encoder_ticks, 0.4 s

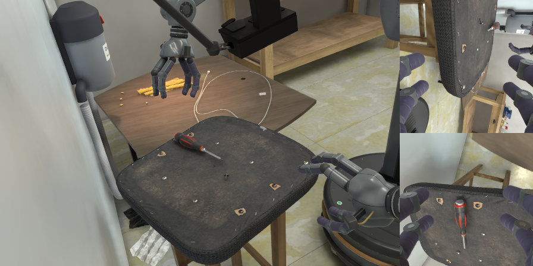R joints 47 98 -61 90 -75 55 -9, 580 -585 332, 38 8 -92, -92 6 -38, 100, tips 22 -60 176, 22 60 176, -22 60 176, -22 -60 176. L joints 40 30 -47 63 -66 75 -92, 662 5 272, -11 -90 -42, -5 -42 91, 114, tips 22 67 176, 22 -67 176, -22 -67 176, -22 67 176. Torso joints 526. Camera 1243 319 873, -53 -65 -54, -71 69 -14
2580,3165,1357,3069,1194,2675,1949,100,22,-60,176,22,60,176,-22,60,176,-22,-60,176,2507,2388,1519,2762,1299,2900,996,114,22,67,176,22,-67,176,-22,-67,176,-22,67,176,526

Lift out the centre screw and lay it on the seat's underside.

done
